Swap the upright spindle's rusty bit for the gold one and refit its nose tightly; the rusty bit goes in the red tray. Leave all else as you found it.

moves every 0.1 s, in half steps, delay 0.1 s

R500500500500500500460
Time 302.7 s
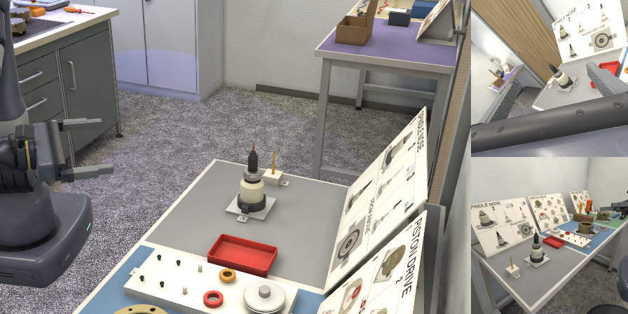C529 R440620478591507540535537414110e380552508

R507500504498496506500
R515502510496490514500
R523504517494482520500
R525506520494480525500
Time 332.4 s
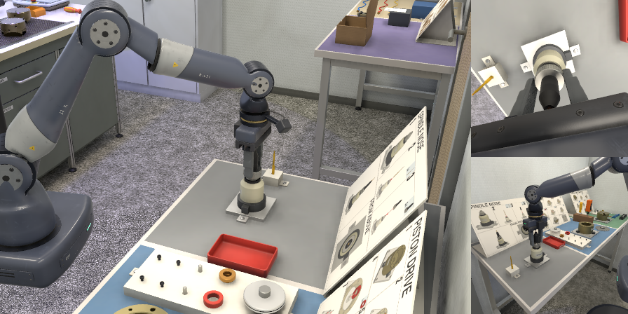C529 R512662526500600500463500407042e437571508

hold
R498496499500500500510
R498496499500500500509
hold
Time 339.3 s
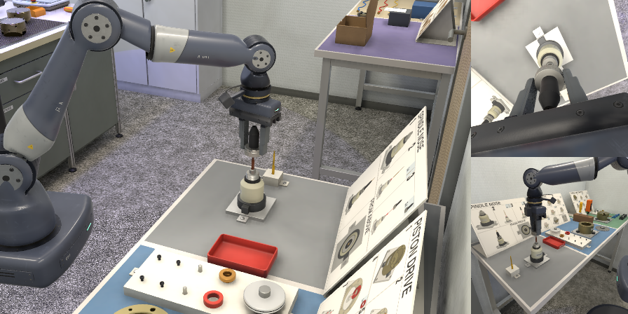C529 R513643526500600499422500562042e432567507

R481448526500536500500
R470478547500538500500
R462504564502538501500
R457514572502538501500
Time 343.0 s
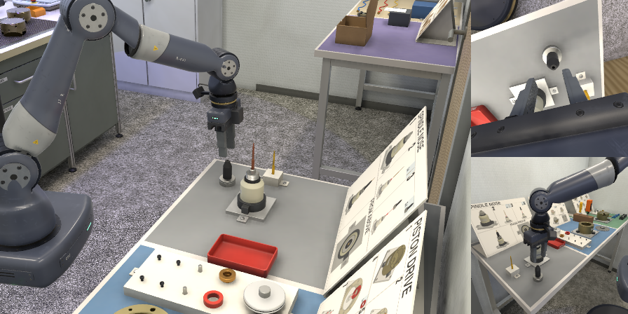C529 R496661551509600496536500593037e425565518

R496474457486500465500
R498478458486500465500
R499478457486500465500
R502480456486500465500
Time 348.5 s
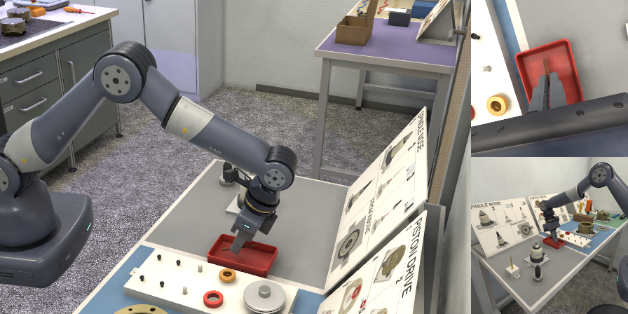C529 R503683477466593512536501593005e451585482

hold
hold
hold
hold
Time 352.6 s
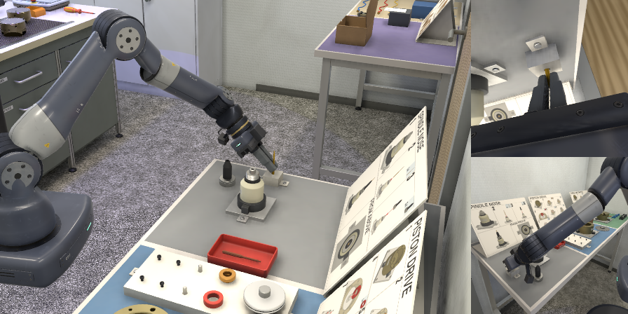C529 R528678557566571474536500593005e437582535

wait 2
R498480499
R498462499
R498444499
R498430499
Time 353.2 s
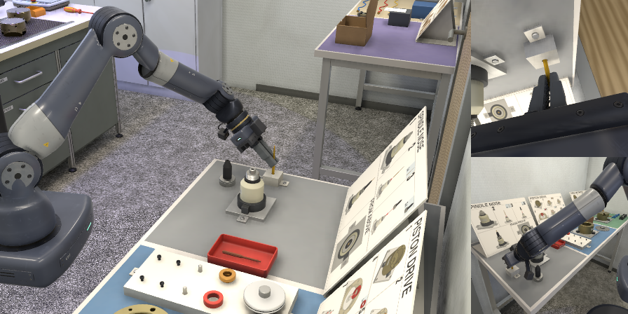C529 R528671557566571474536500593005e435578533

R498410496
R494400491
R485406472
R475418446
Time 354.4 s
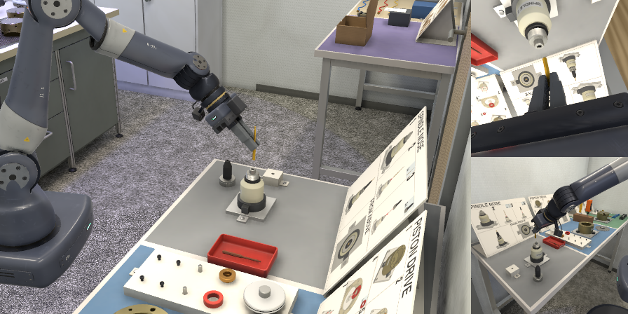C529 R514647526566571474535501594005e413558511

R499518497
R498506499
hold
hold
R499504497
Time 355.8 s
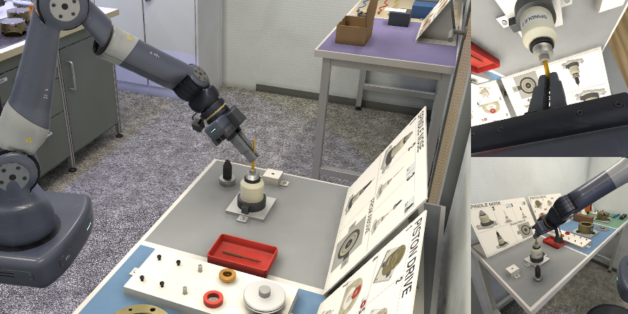C529 R514653526565571474536501593005e416559512

R500520500
R500512500
R500504500
hold
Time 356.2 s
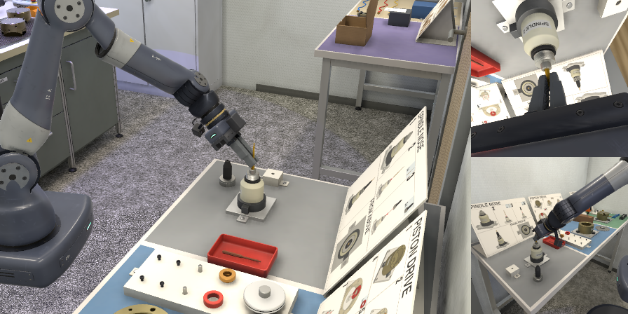C529 R513657526566571474536501593005e417560513

hold
R499504497502500501521
hold
R501502498
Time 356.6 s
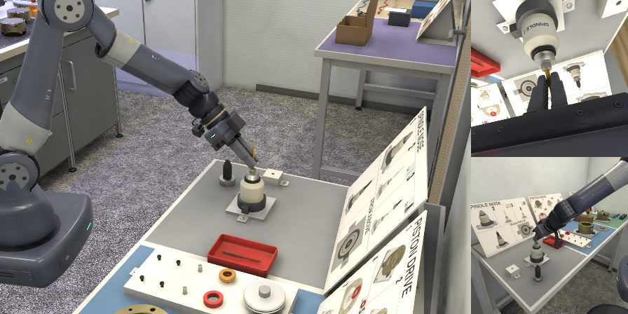C529 R513657526565571474536501593012e417560513

hold
hold
hold
R489492502500498500514
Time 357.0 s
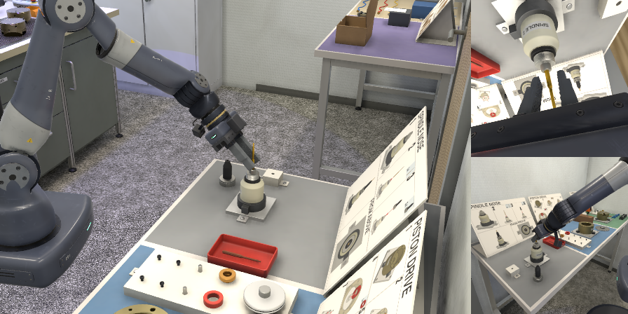C529 R514657526565571474536501593026e418560513

R473484509498494503500
R462476516497486508500
R457476523497478512500
R461480528497474517522
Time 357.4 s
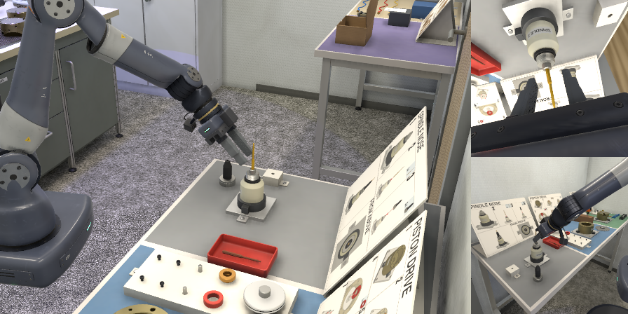C529 R508654529564574478528504596040e413558512

R473492528494472520500
R485500528494470520500
R492504528494468520500
R493506526493468519500
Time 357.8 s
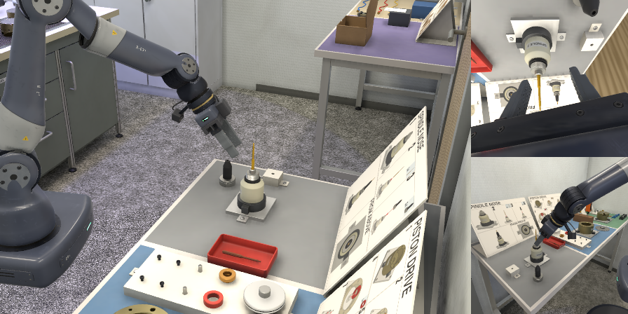C529 R503652535557582489506510599062e408556510

R492508523493470519500
R491508525494470520500
R492506523494468520500
R492504523494468520500
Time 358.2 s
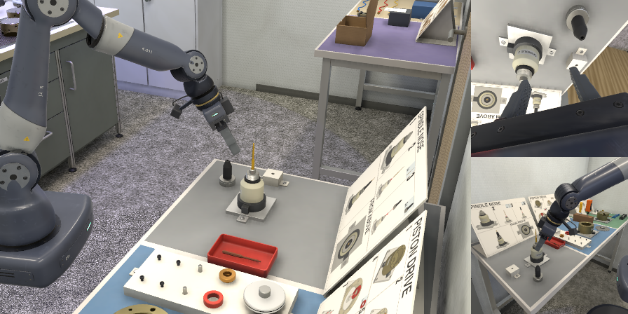C529 R501654542544590497477514596062e411557511

R491506525494470520500
R491506525495470518500
R492506523495468518500
R492506523493468519500
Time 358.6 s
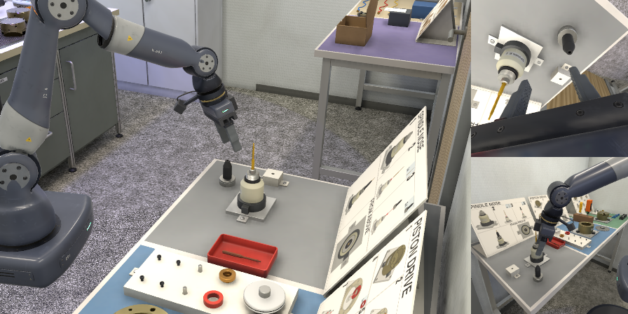C529 R500656547532595502456513589062e414559512

R491506522493470519500
R491506522494470520500
R490510520494470520500
R492518516495470518500
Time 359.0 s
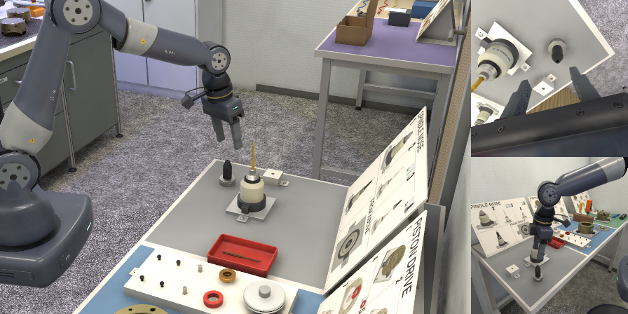C529 R498657552516599502435509575062e420562515

R493528512495470518500
R494534506494472517500
R494536501495476516500
R495528497498484511500
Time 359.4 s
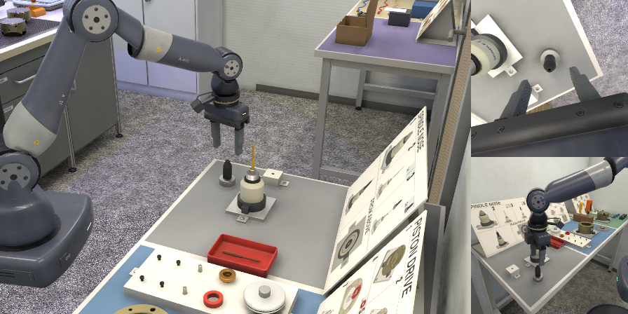C529 R497665555501600500418501557062e429568520

R498512496
hold
hold
hold
R498512499500500500492
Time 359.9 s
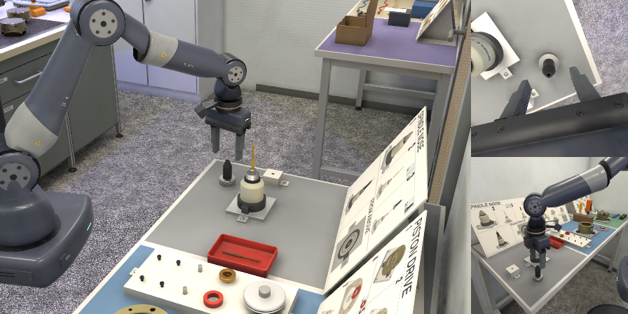C529 R496667555499600500416499555062e430569520

R498530496
R498548496
R499558497
R499554497
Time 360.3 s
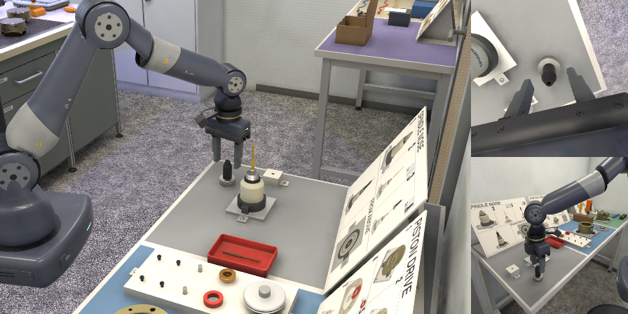C529 R496675555499600499416499555054e433571522

R498548496
R497538498
R498528499
R498514499
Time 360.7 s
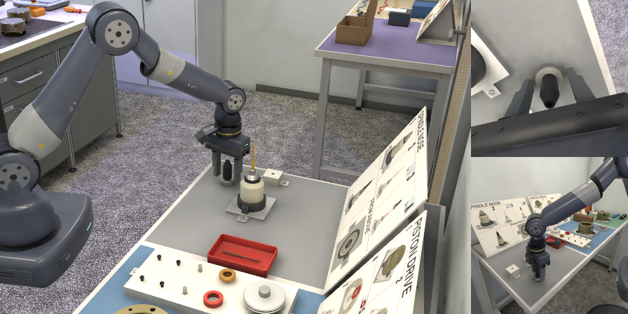C529 R496685554499600499416499555054e437575523

hold
R498498499
hold
R498498499501500498477
hold
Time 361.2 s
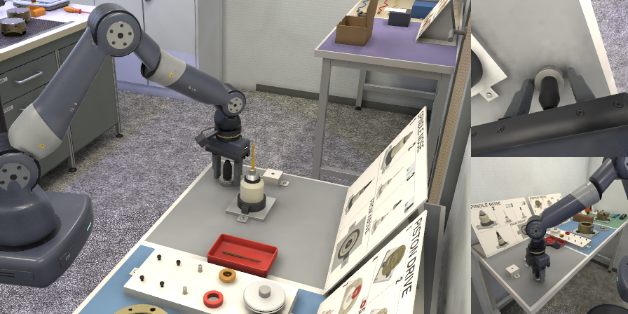C529 R496686555499600500416499555054e437576524

hold
hold
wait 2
R499496497
R499480497500498500500
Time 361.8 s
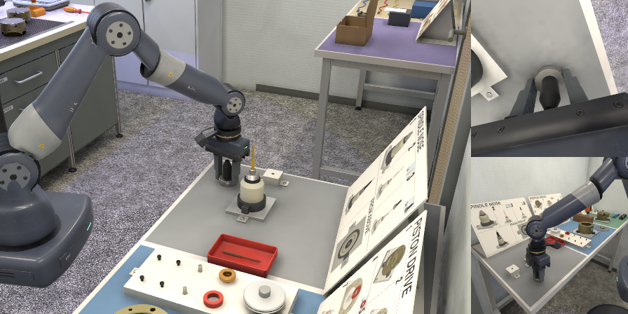C529 R496686555499600500416500555042e437576524

R498458499500492500500
R498434499500480500500
R498414499500468500500
R498406499500464500500
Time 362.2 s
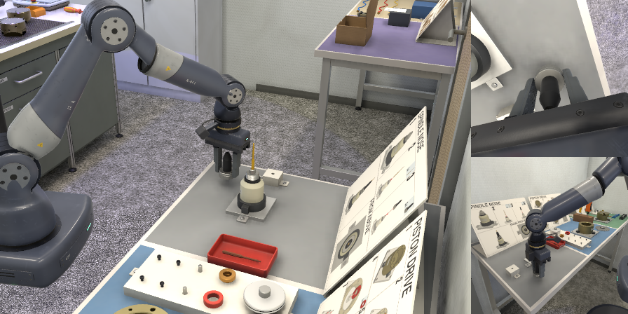C529 R496675555499600500411500545042e432571521

R497410498500464500500
R498408499500464500500
R499410497500464500500
R502412494500462500500
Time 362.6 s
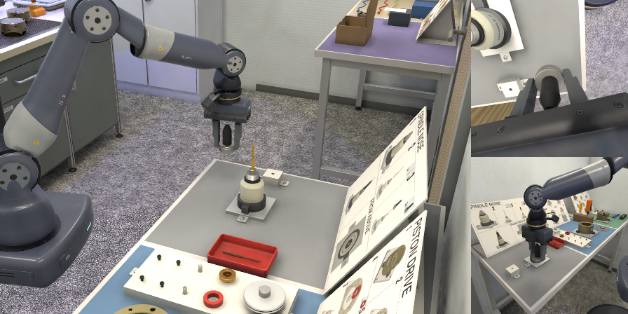C529 R496658555499600500402500522042e427567519

R504422486500462500500
R510436476500464500500
R518450464500464500500
R525464452500464500500
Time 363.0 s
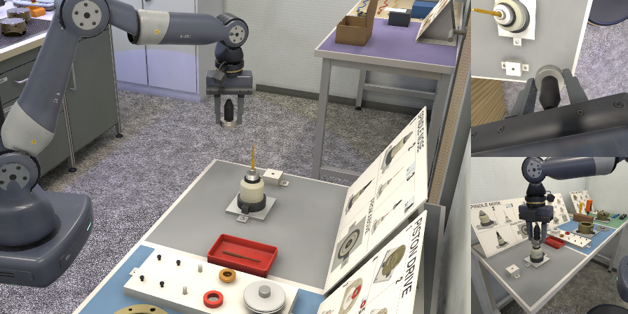C529 R498640551499600499401499490042e424564515

R530476441500464500500
R535488433500464500500
R539494427500464500500
R540496426500464500500
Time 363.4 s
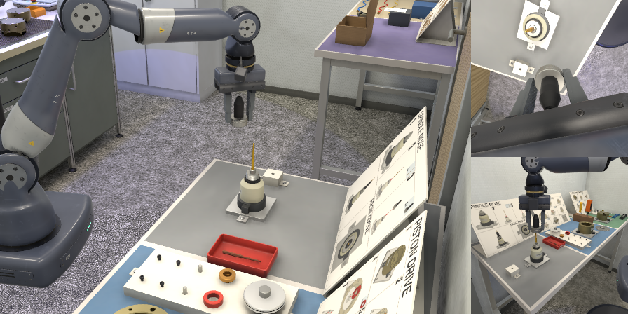C529 R505636540499600500406499466042e427565512

R537500431498466499500
R523512456499472497500
R508520479501478498500
R499514494
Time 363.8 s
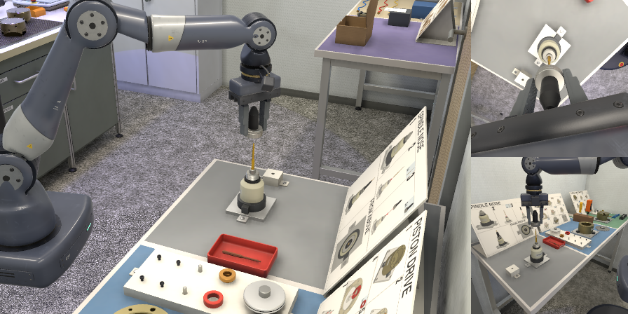C529 R513637526499600500419499442042e432567507

hold
R498498499500500500500
R498498499
R498500499
R497514498
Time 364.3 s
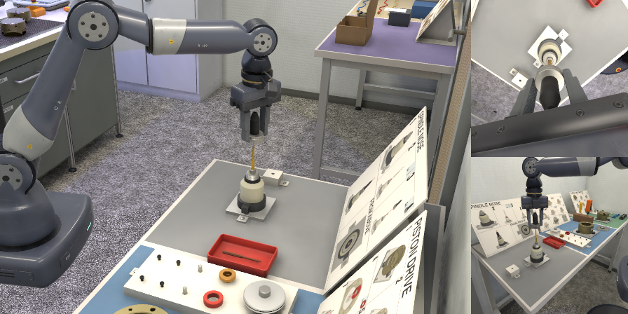C529 R513639526499600500421499439042e432567507

R497530498
R497546498
R498556499
R498556499
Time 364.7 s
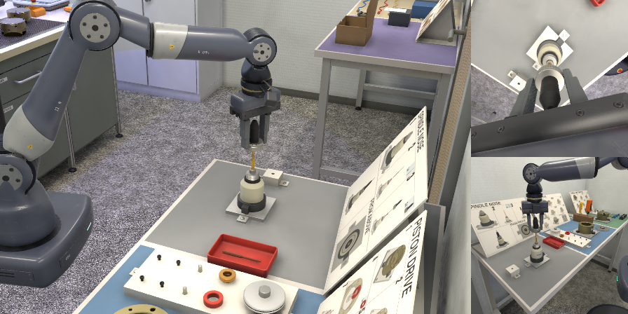C529 R513646526499600500420499439042e433568507

R498550499
R497540498
R498526499
R498518499
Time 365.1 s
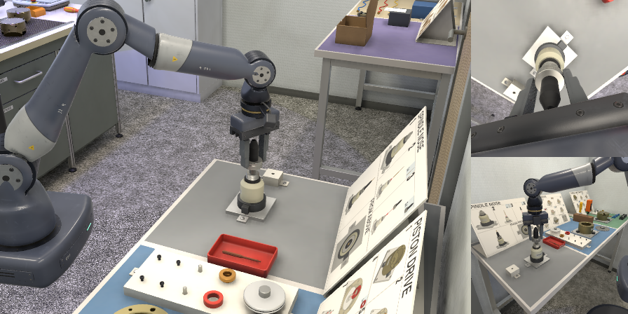C529 R513657526499600500421499439042e436570508

R498516499
R497514498
R497512498
R498508499
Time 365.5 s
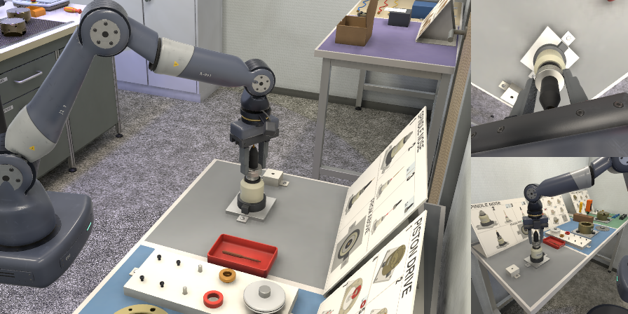C529 R513662526499600500421499439042e437571508

hold
hold
R498502499500546500500
R498502499500590500500
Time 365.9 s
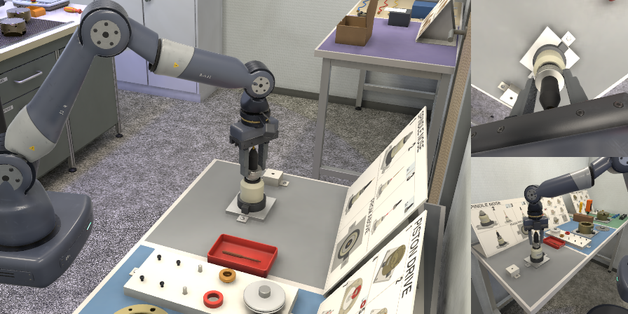C529 R513662526499600500413499451042e437571508

R498502499498606499500
R498502499498608499500
R498502499500608500500
R498502499500608500500
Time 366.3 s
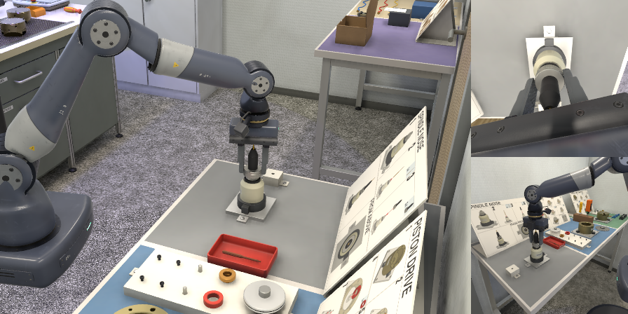C529 R512662526499600499402499519042e437571508

R498502499500608500500
R498502499500610500500
R498502499500608500500
R498502499500608500500
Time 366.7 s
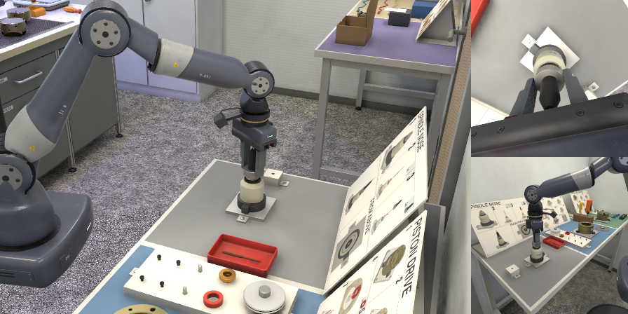C529 R512662526499600500455500590042e437571508

R498502499498608499500
R500502500498608499500
R500502500500610500500
R500502500500610500500
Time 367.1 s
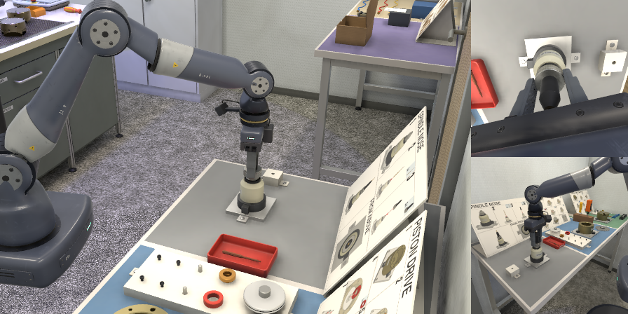C529 R512662526499600500525500597042e437571508

R500502500498608499500
R500502500498608499500
R500502500500610500500
R500502500500608500500
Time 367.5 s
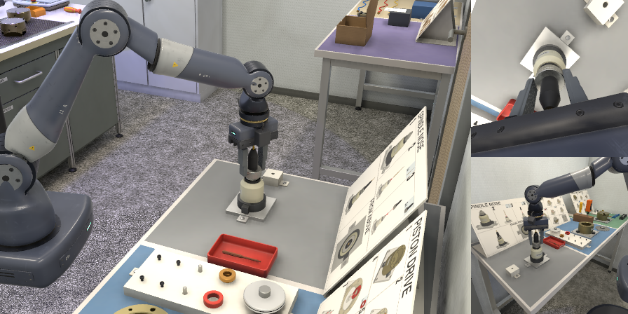C529 R512662526500600500588500548042e437571508

R499502497500608500500
R499502497500608500500
R499502497500610500500
R499500497500608500500
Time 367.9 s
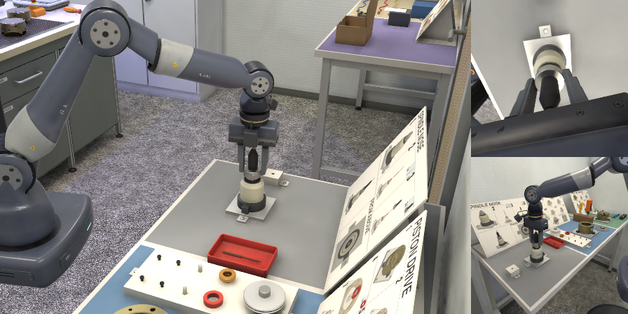C529 R512662526500600499595500468042e437571508

R499498497500608500500
R499498497500602500500
R498498499500562500500
R498498499500520500500
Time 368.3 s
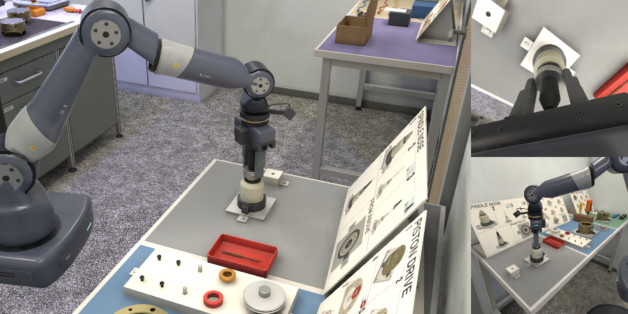C529 R513662526500600499546500411042e437571508

R498498499500504500500
hold
R498498499500500500510
R498498499500500500509
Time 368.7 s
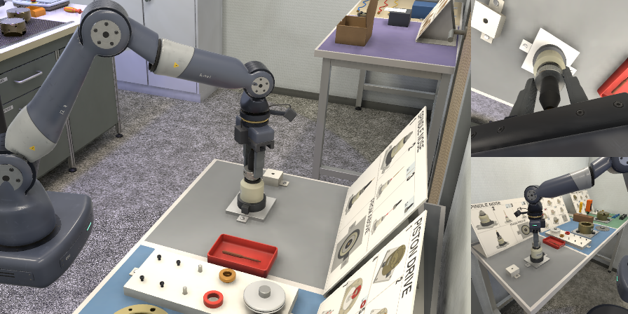C529 R513662526500600499544500410043e437571508

hold
hold
R498498499500492500500
R498498499500456500500
R497498498500418500500
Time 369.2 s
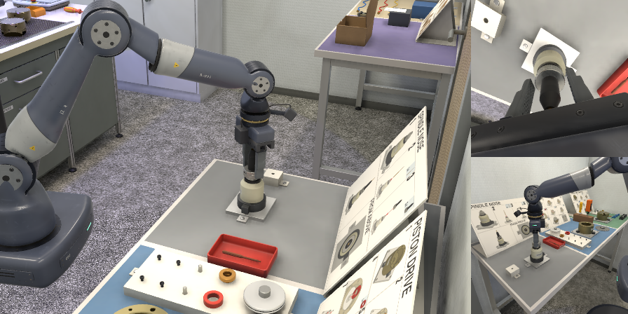C529 R513662526500600499550500414051e437571508

R497498498500402500500
R498498499502398501500
R498500499502398501500
R499500497500398500500
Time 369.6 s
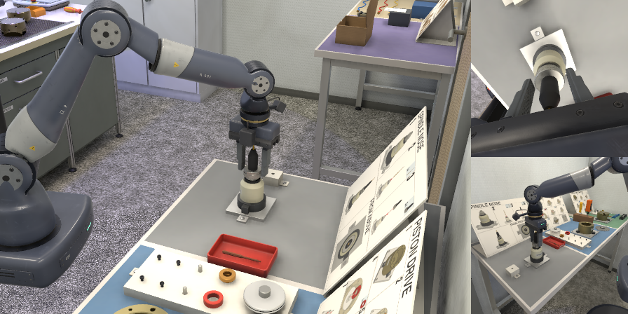C529 R513662526499600499592500461051e437571508

R497498498500400500500
R497498498500398500500
R498498499500398500500
R498498499502398501500
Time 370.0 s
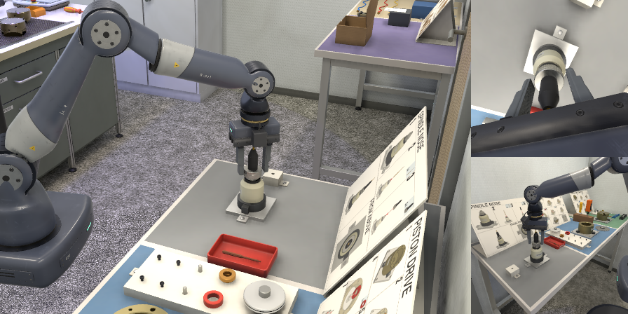C529 R513662526499600499593501538051e437571508

R498498499502396501500
R498498496500400500500
R497498498500400500500
R498498499500396500500
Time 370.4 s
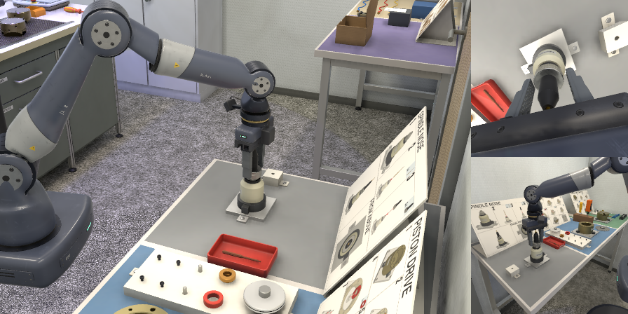C529 R513662526499600499539501592051e437571508

R498498499500396500500
R498500499502396501500
R498498499502400501500
R497498498500398500500
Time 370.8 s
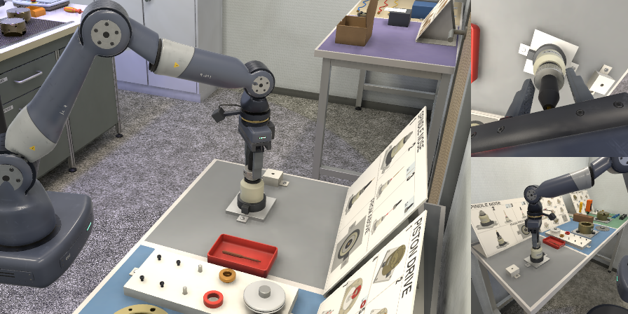C529 R513662526499600499463500593051e437571508

R497498498500398500500
R498498499500398500500
R499498497501398498500
R498498499501398498500
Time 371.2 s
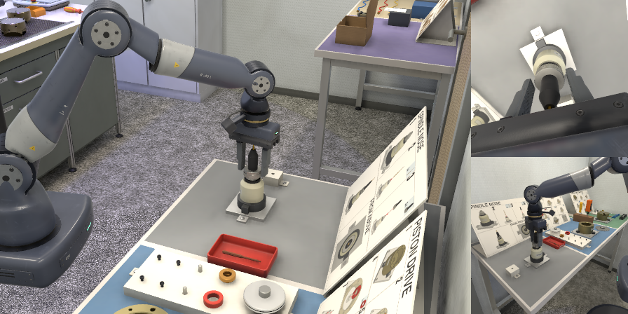C529 R513662526499600499408499539051e437571508

R498498499500398500500
R498498499500398500500
R498500499500398500500
R497498498500398500500
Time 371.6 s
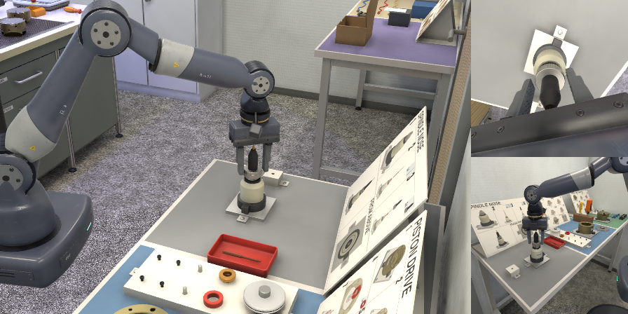C529 R513662526500600499407499463051e437571508

R497498498500396500500
R498498499500406500500
R498498499500442500500
R498498499500480500500
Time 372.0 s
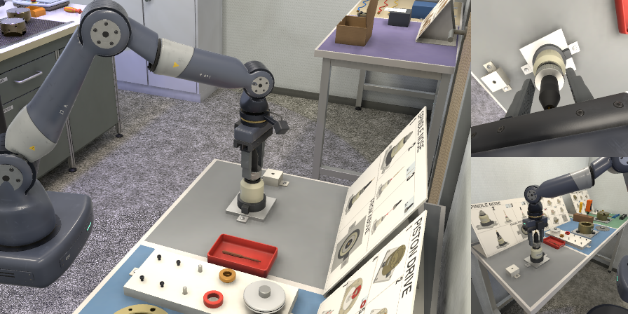C529 R512662526499600499464499407051e437571508

hold
R499498497500500500480
hold
hold
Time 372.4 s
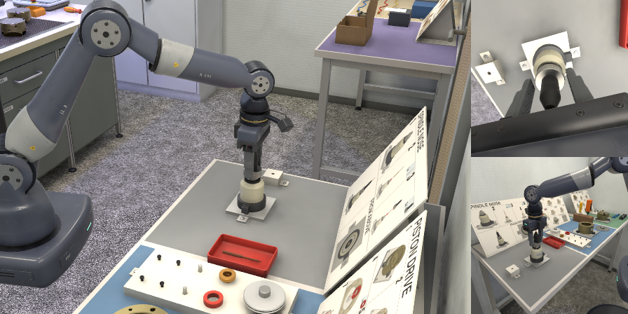C529 R513662526499600499467499405051e437571508

hold
hold
hold
hold
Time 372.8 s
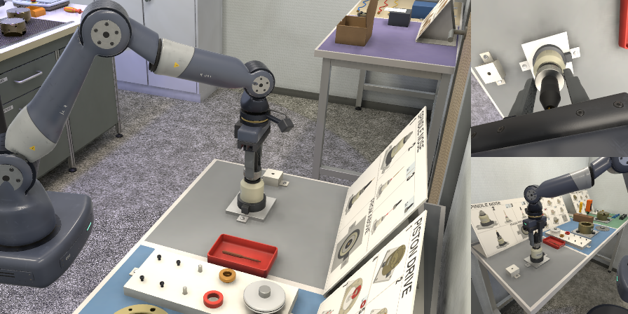C529 R513662526499600499467499406043e437571508

hold
R498500499501508498500
R498500499501544498500
R498500499500582500500
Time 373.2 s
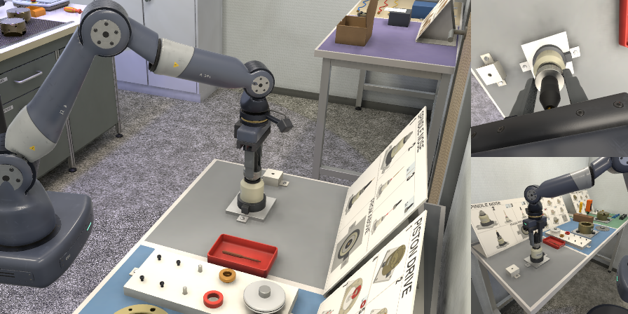C529 R513662526500600499460499408042e437571508

R498500499500598500500
R497500501500602500500
R497500501501604498500
R497500501501602498500
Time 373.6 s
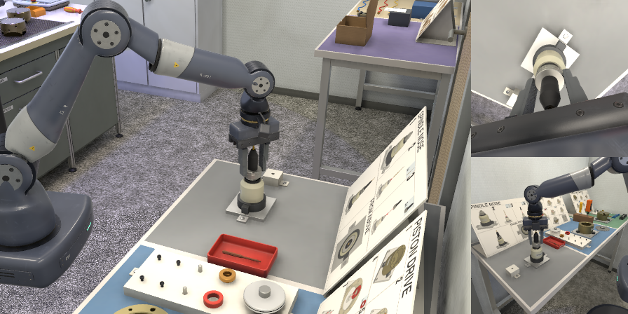C529 R512662526499600499409499459042e437571508

R498500499500604500500
R498500499500602500500
R500500500501602498500
R500500500500604500500
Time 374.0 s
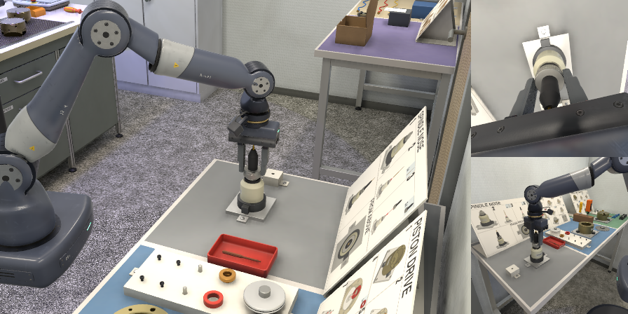C529 R512662526499600499407499536042e437571508

R500500500498604499500
R500500500498602499500
R500500500499602497500
R500500500499602497500
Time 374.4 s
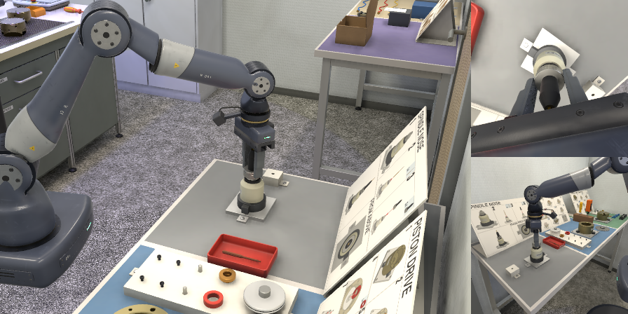C529 R512662526498600500459500591042e437571508

R500500500498604499500
R501500498498600499500
R501500498498602499500
R501500498498604499500
